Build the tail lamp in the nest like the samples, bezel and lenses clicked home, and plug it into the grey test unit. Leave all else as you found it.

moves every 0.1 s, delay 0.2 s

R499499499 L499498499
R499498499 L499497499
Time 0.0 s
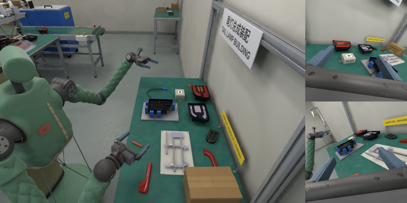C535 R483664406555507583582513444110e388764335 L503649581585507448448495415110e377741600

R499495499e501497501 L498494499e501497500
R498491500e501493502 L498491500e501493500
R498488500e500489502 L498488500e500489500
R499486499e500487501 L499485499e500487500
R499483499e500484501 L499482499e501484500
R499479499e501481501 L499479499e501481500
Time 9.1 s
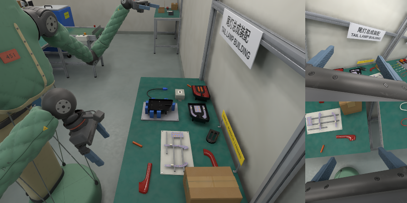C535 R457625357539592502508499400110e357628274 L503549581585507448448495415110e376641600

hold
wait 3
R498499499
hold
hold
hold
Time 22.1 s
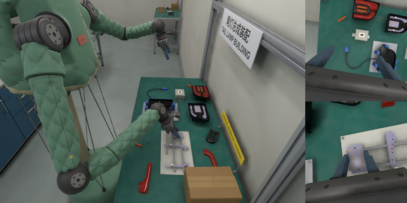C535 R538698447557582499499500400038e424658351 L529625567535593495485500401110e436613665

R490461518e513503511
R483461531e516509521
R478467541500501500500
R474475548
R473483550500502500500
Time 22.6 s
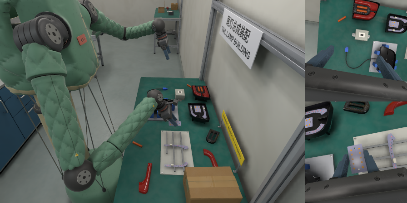C535 R532680459557582499498500400038e430662359 L529625568535593495485500401110e436613665

R473490551e509520546
R472494553500501500500e507521549
R471498553500501500500e505519549
R472503551e503517547
R475509546e499514541
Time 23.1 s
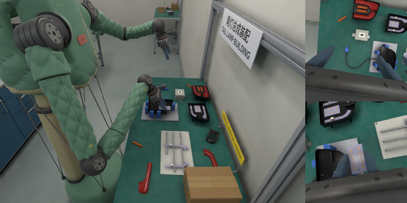C535 R517675488557582497495500400038e434672382 L529625568535593495485500401110e436613664

R478514540
R485516525500501500500
R492514512
R496508504
hold
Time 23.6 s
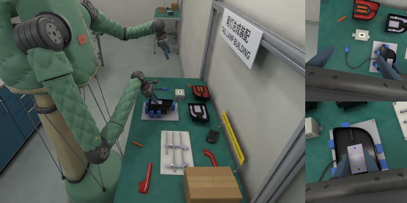C535 R508682505557582496494499400038e431677397 L529625568535593494485500401110e437613664

hold
R499499499
hold
R499501499
R499503499501500499500
R498505499
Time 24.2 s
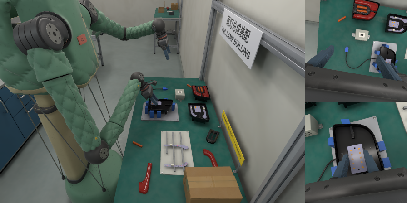C535 R508683506557582496494500400038e431678397 L529625568535593495485500401110e436613664

R498505499
R499504499
R499504499
R499503499
R499502499
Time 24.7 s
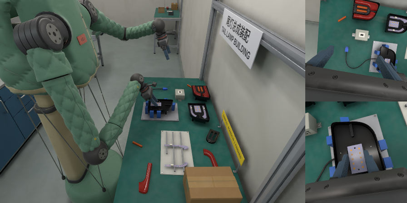C535 R507686506558582497494500400038e430678396 L529625567535593495485500401110e436613664

R499501499
hold
R499500499
hold
hold
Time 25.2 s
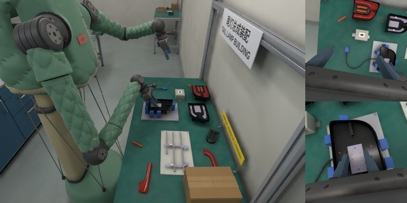C535 R507688506558582497494500400038e429678395 L529625568535593495485500401110e436613664

hold
R499499499500500500510
R499499499500500500507
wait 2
R499494499
R499484499
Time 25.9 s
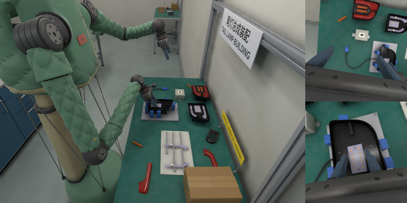C535 R507688506558582497494500400045e429678395 L529625568535593495485500401110e436613664

R500476495
R502473486e508497497
R506476472500500500480e505494483
R510481456e501489467
R513487445e497485455
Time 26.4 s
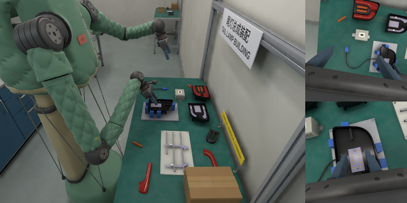C535 R508678502558582497494500400045e432676392 L529625568535593494485500401110e437613664

R514493439e493482449
R514498439e490480449
R513501439e488478449
R513504439e486476449
R514507439e484473450
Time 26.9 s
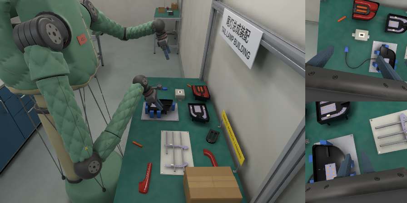C535 R516674472558582497495500400025e427666364 L529625567535593495485500401110e436613664

R514510440e483472453
R513513441e482472457
R512517444e482473462
R511521451e484477470
R508523463e487484480
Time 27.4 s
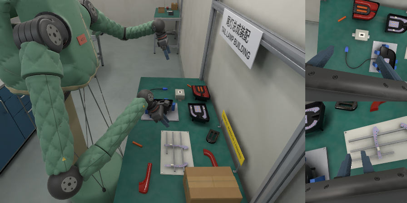C535 R524681437558582497495500400025e416651339 L529625567535593495485500401110e436613665

R503522478500499500500e492493491
R501514490
hold
R499500500
hold
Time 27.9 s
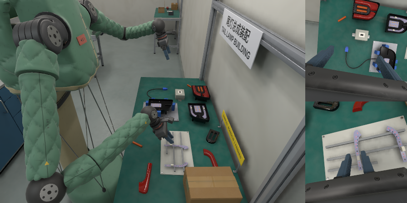C535 R527691426558582498496500400025e411646333 L529625567535593495485500401110e436613665

hold
hold
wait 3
R499503500500501500500
R499508499
R499511499
